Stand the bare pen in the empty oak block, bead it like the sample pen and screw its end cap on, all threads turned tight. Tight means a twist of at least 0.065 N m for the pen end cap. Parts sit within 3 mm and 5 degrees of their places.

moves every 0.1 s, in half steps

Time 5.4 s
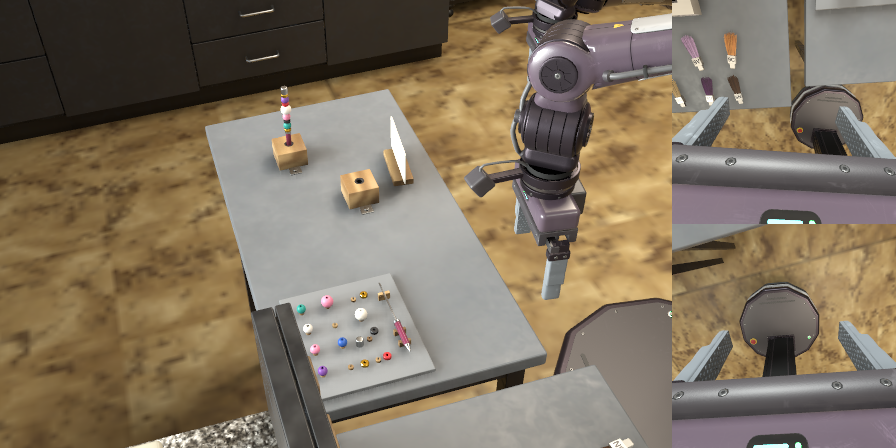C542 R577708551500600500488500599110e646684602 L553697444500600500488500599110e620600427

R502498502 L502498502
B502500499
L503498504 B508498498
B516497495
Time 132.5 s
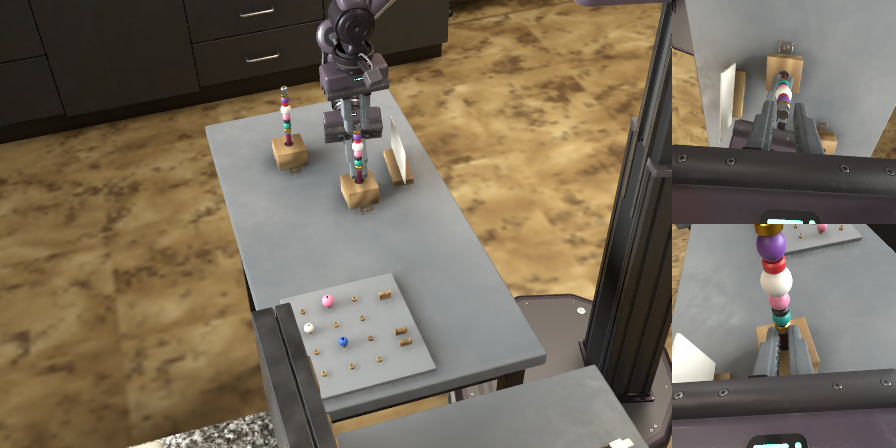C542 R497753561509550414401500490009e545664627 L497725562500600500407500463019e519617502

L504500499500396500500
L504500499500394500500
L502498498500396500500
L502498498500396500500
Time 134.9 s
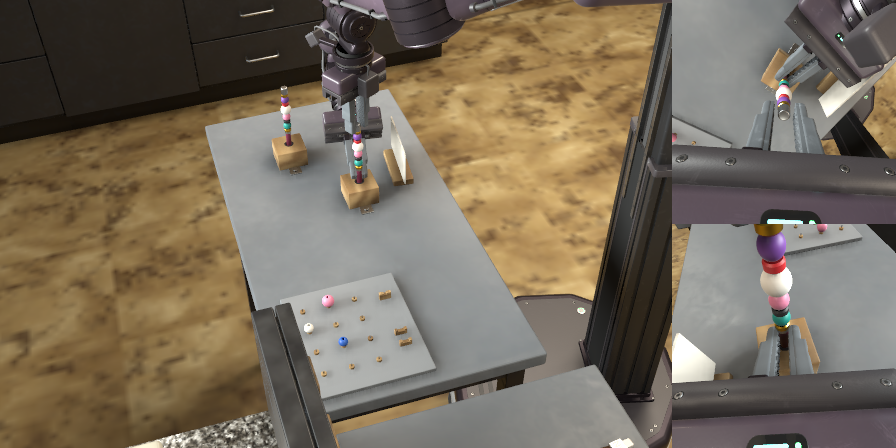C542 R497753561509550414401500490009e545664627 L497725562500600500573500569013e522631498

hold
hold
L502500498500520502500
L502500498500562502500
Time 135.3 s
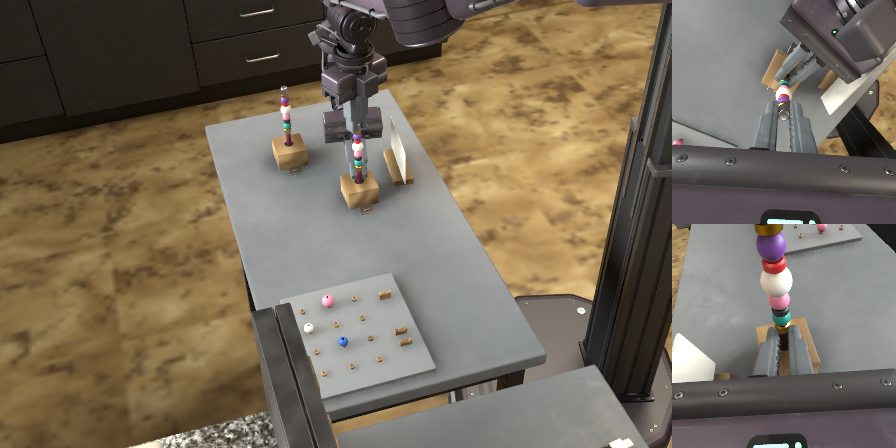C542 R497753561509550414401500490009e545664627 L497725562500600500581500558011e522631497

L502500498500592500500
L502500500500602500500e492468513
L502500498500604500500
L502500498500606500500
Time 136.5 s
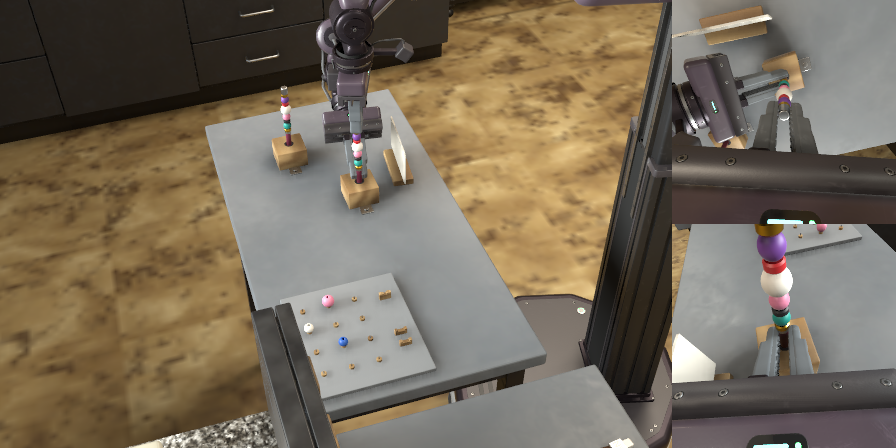C542 R497753561509550414401501490009e544663626 L497726562501600500478500402011e519610506

L502500500500604502500e501486516
L502500500500604502500e499504504
L502500498500604500500e501504504
L502500498500604500500e501502506
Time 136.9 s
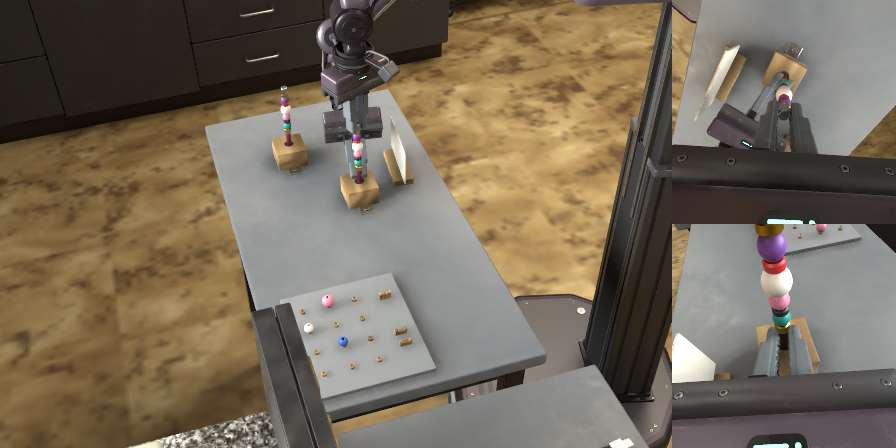C542 R497753561509550414400500490009e544664627 L497726562500600500415500448011e519608508

L502500500500606502500e499502504
L502500500500606502500e503504504
L502500498500606500500e500506502
L502500498500606500500e498504502
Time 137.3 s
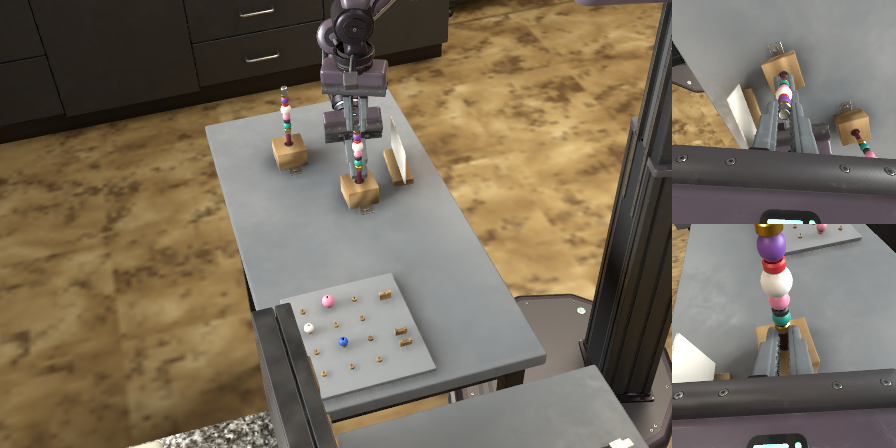C542 R497753561509550414401500490009e544664627 L497726562500600500403500526012e519608508

L502500498500606500500e501502504
L502500500500606500500e501502508
L502500500500606500500
L502500498500606500500
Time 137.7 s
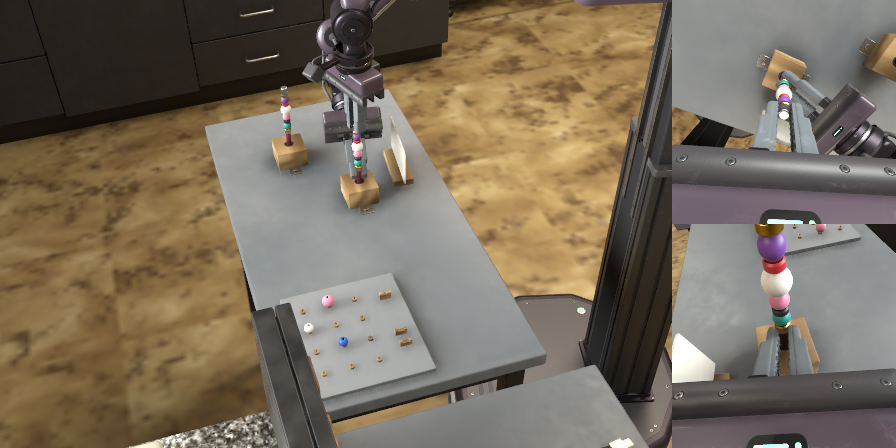C542 R497753561509550414400500490009e544663626 L497726562500600500452500588012e519606510

L502498498500586500500
L504498499500542500500
L504498499500512502500
hold
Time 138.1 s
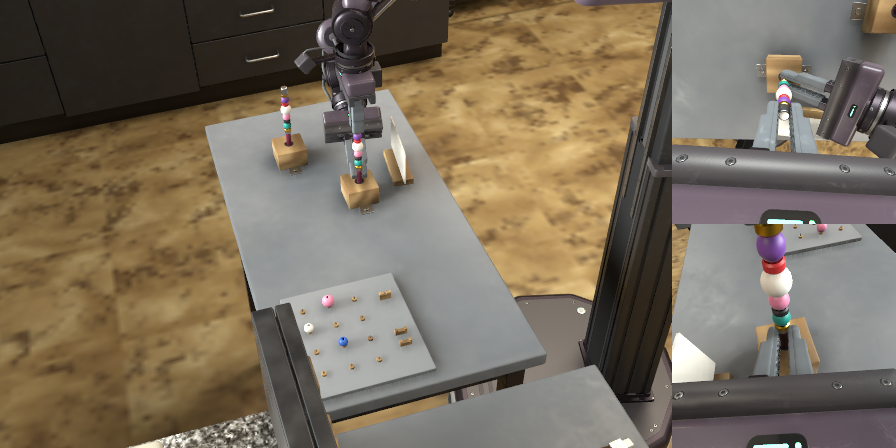C542 R497753561509550414401500490008e544663626 L497726562500600500480500598011e520602513

L502498498
R506496497500500500518
hold
hold
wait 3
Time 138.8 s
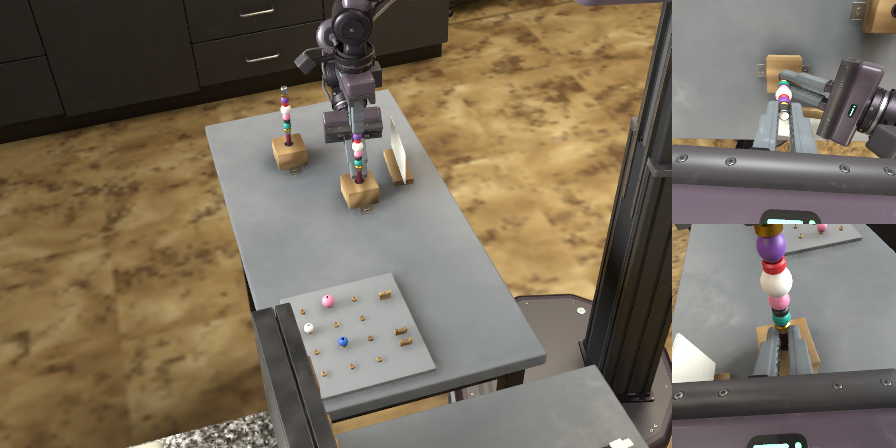C542 R497753561509550414401500490008e544663626 L497726562500600500480500598011e520602513

hold
hold
hold
R504496499
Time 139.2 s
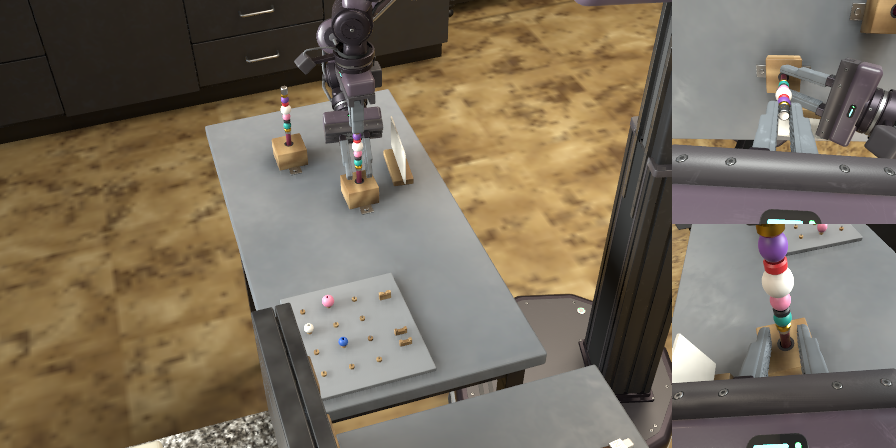C542 R497753561509550414401500490026e544663626 L497726562500600500480500598011e520602513

hold
hold
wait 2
R505492503
R503484518
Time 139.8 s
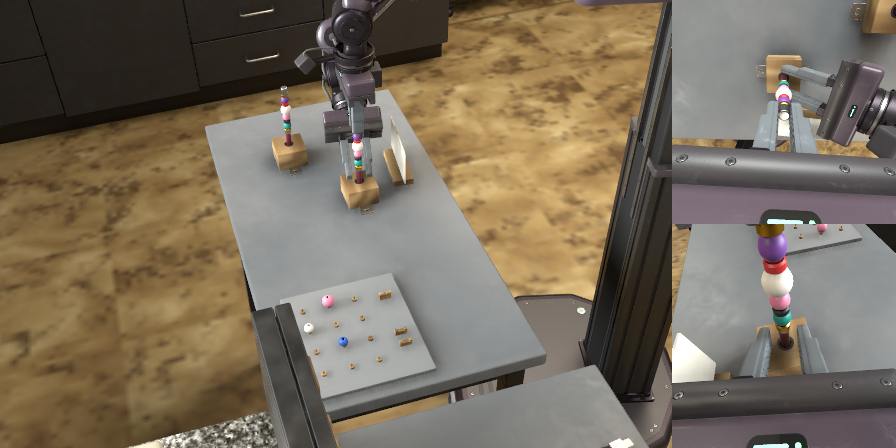C542 R497753562509550414401500490026e545663627 L497726562500600500480500598011e520602513

R501476532500500500524 L504496499
R502468538
R501458542 L502498500
R500444547
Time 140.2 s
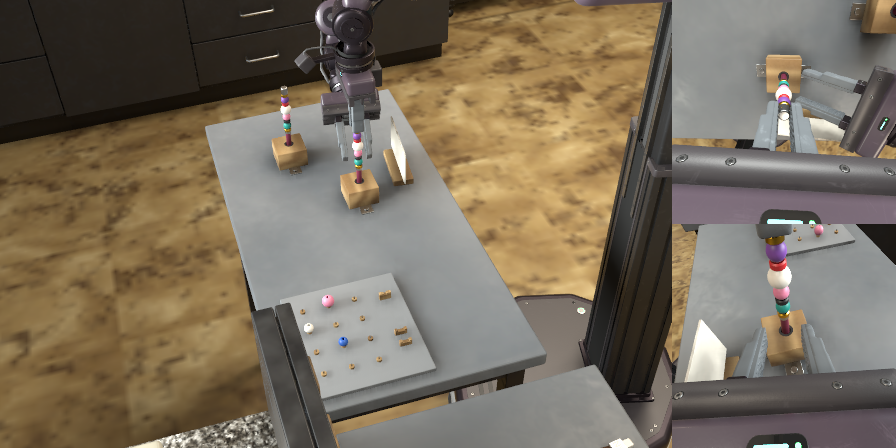C542 R496746570509550414401500490042e548663637 L497725562500600500480500598011e520602513

R501444544
R502456534
R501470518
hold
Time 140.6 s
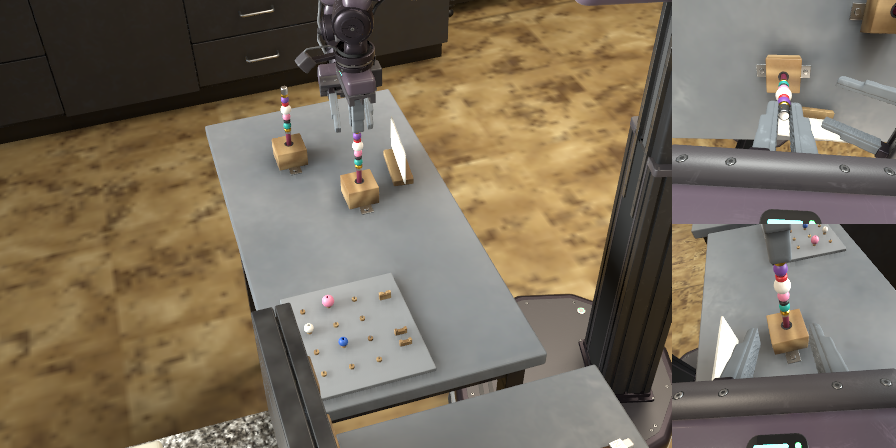C542 R496737578509550414401500490050e552660647 L497725562499600500480500598011e520602513

R504496497
hold
hold
L504500497
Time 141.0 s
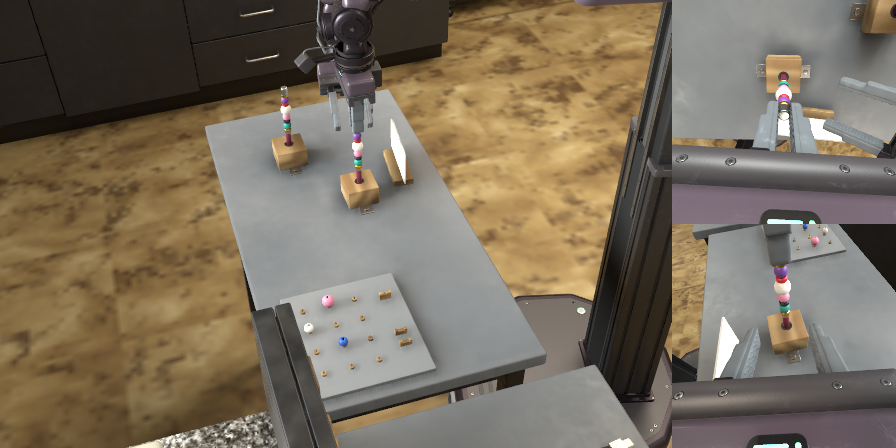C542 R496737578509550414401500490050e552660647 L497726562500600500480500598011e520602513

L504500497500500500515
hold
hold
hold
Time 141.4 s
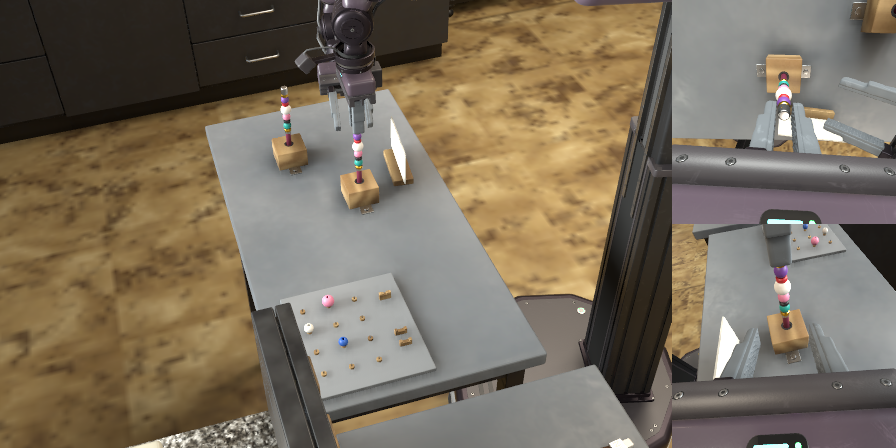C542 R496737578509550414401500490050e552660647 L497726562500600500480500598022e520602513

hold
hold
hold
L502488498
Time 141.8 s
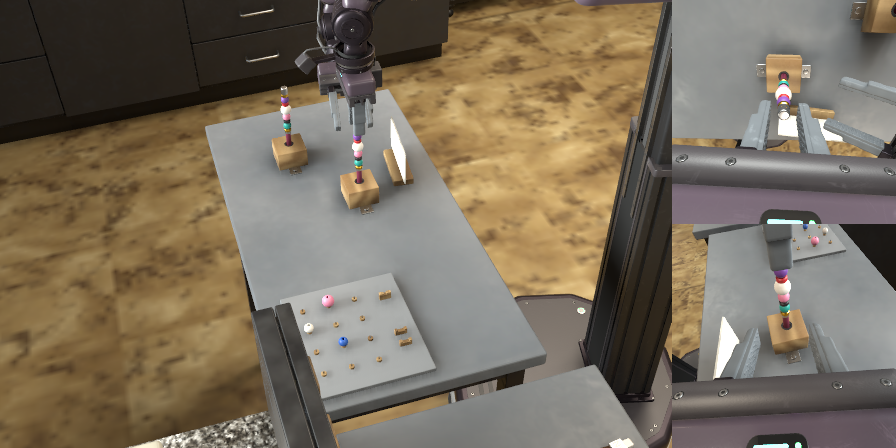C542 R496737578509550414401500490050e552660647 L497725562500600500480500598026e520602513

L502474498500500500524
L504464497
L504458497
L504450497
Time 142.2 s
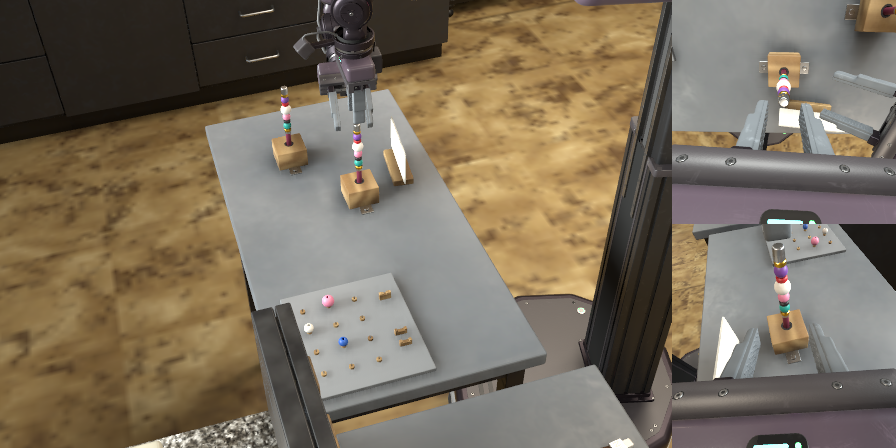C542 R496737578509550414401500490050e552660647 L497717562500600500480500598039e520597511

L502446498
L502454498
L504466499
L502482498
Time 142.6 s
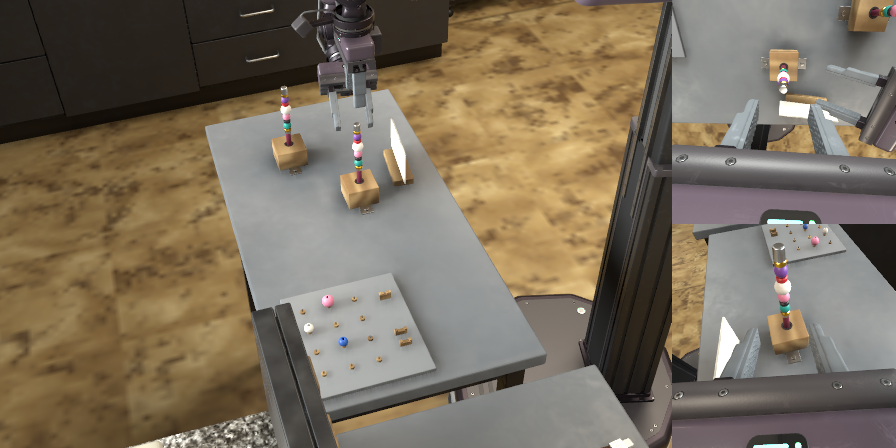C542 R496737578509550414401500490050e552660647 L497708562500600500480500598050e521590509

hold
hold
hold
hold
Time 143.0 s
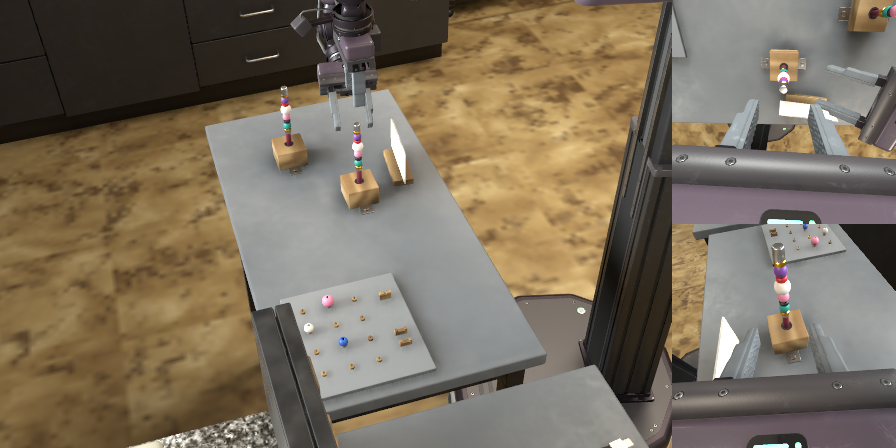C542 R496737578509550414401500490050e552660647 L497708562500600500480500598050e521590509

hold
hold
hold
hold
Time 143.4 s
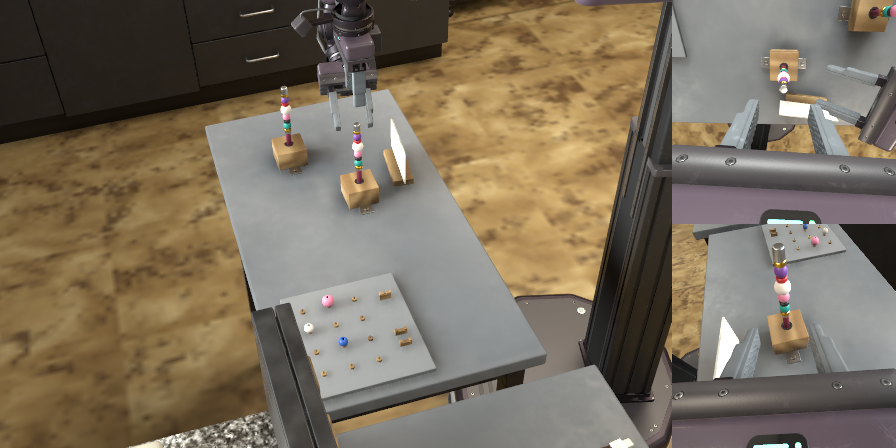C542 R496737578509550414401500490050e552660647 L497708562500600500480500598050e521590509

done
